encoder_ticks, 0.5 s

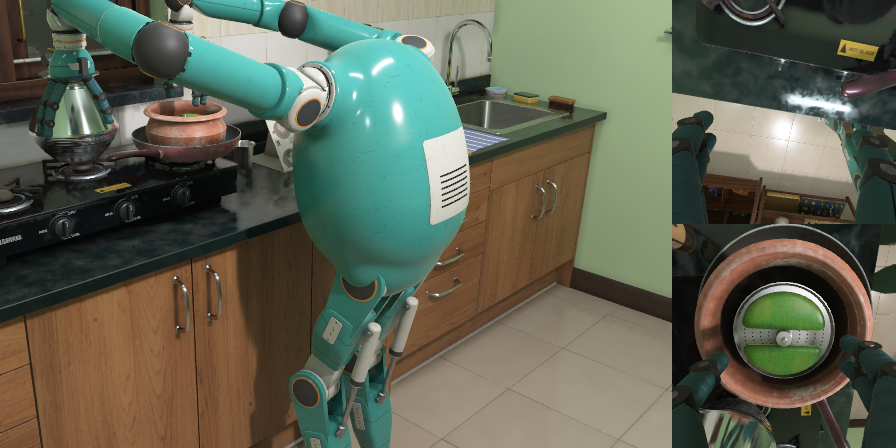R joints 116 14 -69 56 100 -100 -105, 471 113 279, 0 0 -100, -99 12 0, 105, tips 0 -62 146, 12 60 147, -12 60 147. L joints 31 112 -8 96 -68 99 -79, 353 509 298, 0 0 -100, 0 -100 0, 126, tips 0 75 145, 12 -74 147, -12 -74 147. Torso joints 475. Base. Camera -912 1399 661, 54 -76 -36, -81 -59 3
3372,2211,1265,2690,3190,908,856,105,0,-62,146,12,60,147,-12,60,147,2399,3318,1952,3137,1279,3175,1153,126,0,75,145,12,-74,147,-12,-74,147,475,0,0,2048

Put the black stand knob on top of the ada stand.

3376,2212,1257,2689,3197,910,853,115,0,-69,146,12,67,147,-12,67,147,2400,3318,1953,3138,1280,3175,1153,126,0,75,145,12,-74,147,-12,-74,147,475,0,0,2048
